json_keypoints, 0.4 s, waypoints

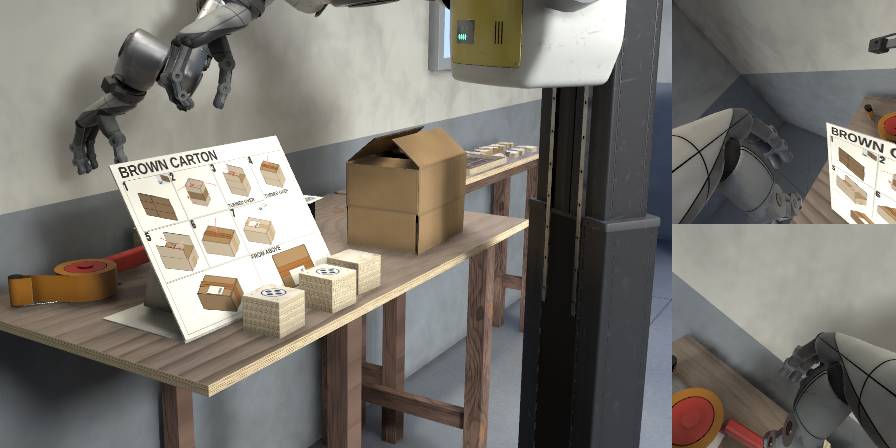R 720 -354 221, -1 0 -100, 63 -78 0, 67, tips 12 9 134, 25 92 135, 6 94 135, -12 95 131. L 599 -32 369, 2 0 -100, -99 -13 -2, 39, tips 14 -23 134, 24 -78 136, 7 -79 135, -11 -79 131. Base. Camera 879 1236 485, -36 -90 -24, -93 37 0
{"right": {"points": [721.4, -353.3, 341.3, 692.7, -319.6, 221.5, 747.7, -387.4, 221.1], "thumb": [11.8, 9.4, 133.9], "index": [25.0, 91.5, 135.5], "middle": [6.4, 94.3, 135.2], "ring": [-11.7, 95.2, 131.4]}, "left": {"points": [596.3, -32.0, 488.5, 569.8, -35.7, 367.9, 628.4, -27.8, 369.2], "thumb": [14.1, -23.3, 133.7], "index": [24.5, -78.2, 135.6], "middle": [6.9, -79.1, 135.5], "ring": [-11.1, -78.7, 131.5]}, "base": [0.0, 0.0, 0.000]}

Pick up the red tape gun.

{"right": {"points": [720.2, -353.0, 243.5, 696.7, -324.5, 123.5, 743.2, -381.8, 123.5], "thumb": [12.4, 19.3, 133.4], "index": [24.5, 83.3, 135.0], "middle": [6.3, 88.4, 135.2], "ring": [-11.7, 86.8, 131.4]}, "left": {"points": [595.9, -31.8, 488.0, 569.4, -35.6, 367.4, 627.9, -27.6, 368.7], "thumb": [14.5, -23.4, 133.7], "index": [24.5, -78.4, 135.7], "middle": [6.9, -78.5, 135.4], "ring": [-11.1, -78.7, 131.7]}}
